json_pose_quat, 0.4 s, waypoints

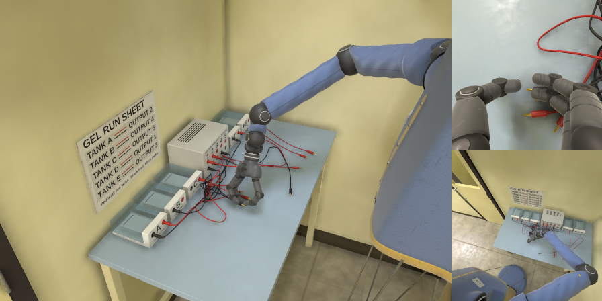R 654 -134 24, -8 53 -84, 98 -10 -15, 17, tips 0 -21 159, 15 19 160, -15 19 160. Base. Camera 136 843 1016, 43 -71 -55, -86 -51 -2
{"arm": {"position": [0.654, -0.134, 0.024], "rotation": [0.236, -0.724, -0.630, -0.151], "gripper": 0.017, "thumb": [0.000, -0.021, 0.159], "index": [0.015, 0.019, 0.160], "middle": [-0.015, 0.019, 0.160]}, "base": [0.000, 0.000, 0.000]}

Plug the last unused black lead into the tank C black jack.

{"arm": {"position": [0.658, -0.115, 0.017], "rotation": [0.236, -0.724, -0.630, -0.150], "gripper": 0.018, "thumb": [0.000, -0.021, 0.158]}, "base": [0.000, 0.000, -0.001]}
